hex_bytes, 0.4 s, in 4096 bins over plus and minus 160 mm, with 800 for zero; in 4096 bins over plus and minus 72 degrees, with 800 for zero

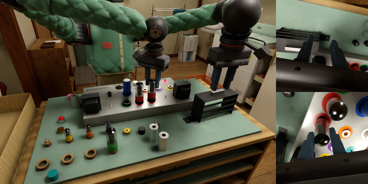R 59 325 610, 0 100 -1, -83 0 55, 32. L 264 260 476, 0 100 0, -97 0 -25, 36. Base. Camera 470, 0 51 86, 100 0 0

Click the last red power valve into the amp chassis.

7FA8028DD800800800D2D7F58007F6800800800AB2800800800
